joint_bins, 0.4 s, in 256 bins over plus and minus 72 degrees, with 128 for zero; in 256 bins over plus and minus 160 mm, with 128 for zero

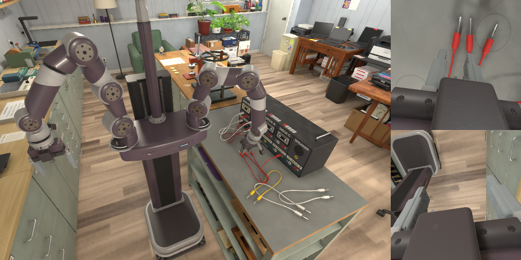R joints 70 1 3 132 0 44 -70, 150 -434 303, 0 0 -100, 0 -100 0, 94. L joints 56 16 60 92 -39 27 156, 158 443 72, -32 3 -95, 10 99 0, 30. Torso joints 821. Base. Camera 831 -154 889, -73 30 -62, 39 92 0

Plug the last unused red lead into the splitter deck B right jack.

128 128 128 128 128 128 128 255 127 132 132 122 122 131 134 71 128 128 128 128
